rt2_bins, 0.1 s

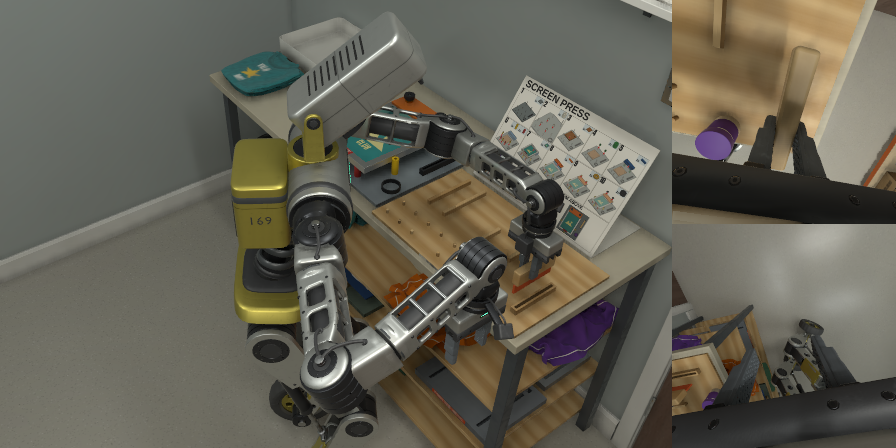R 298 -390 1055, 0 0 -100, -83 -56 0, 60. L 512 -58 902, 2 -1 -100, 55 -83 2, 20. Base. Camera 52 -1179 2051, 2 75 -66, 100 -3 -1

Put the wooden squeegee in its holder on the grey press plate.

0 128 128 128 128 128 128 116 123 146 129 129 127 128 236 128 128 128
